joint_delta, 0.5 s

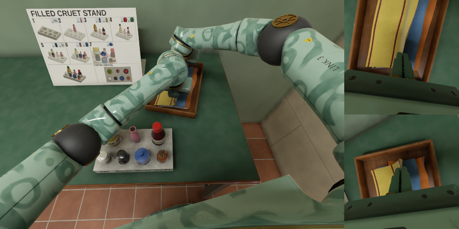R joints 95 18 -115 56 -130 67 -120, 705 -232 865, 45 -24 -86, -46 -89 1, 2. L joints 63 -14 -63 64 57 -97 65, 547 -145 865, 37 -19 -91, -46 -89 0, 2. Torso joints 303. Base. Head -15 56. Camera 149 -19 1326, 54 -14 -83, -26 -97 0

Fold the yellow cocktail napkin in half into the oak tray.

R485532498526492475517503 L489469479454468544494498 B500500500
